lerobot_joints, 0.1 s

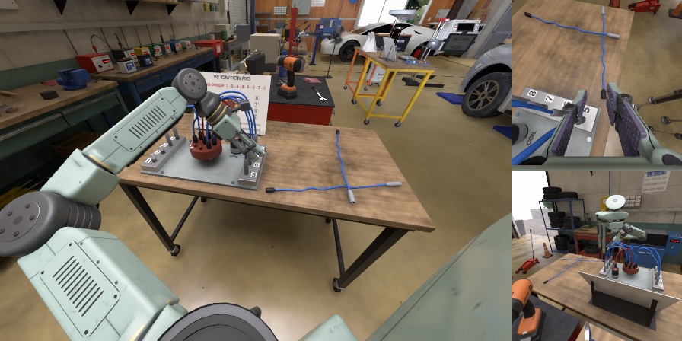R joints -36 97 67 100 50 82 43, 630 -257 1035, -26 -59 -76, -92 40 0, 33. Torso joints 612. Base. Head -29 41. Camera 230 -40 1349, 66 -36 -66, -48 -88 0
{"j1.pos": -36.0, "j2.pos": 97.0, "j3.pos": 67.2, "j4.pos": 99.8, "j5.pos": 50.4, "j6.pos": 81.8, "j7.pos": 43.1, "grip.pos": 28, "t1.pos": 612.2, "forward.pos": 0.0, "left.pos": 0.0, "turn_left.pos": 0.0, "pan.pos": -28.6, "tilt.pos": 41.4}

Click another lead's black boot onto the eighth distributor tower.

{"j1.pos": -25.6, "j2.pos": 102.6, "j3.pos": 69.5, "j4.pos": 89.4, "j5.pos": 51.1, "j6.pos": 92.3, "j7.pos": 51.4, "grip.pos": 28, "t1.pos": 612.2, "forward.pos": 0.1, "left.pos": 0.2, "turn_left.pos": 0.0, "pan.pos": -28.5, "tilt.pos": 41.4}
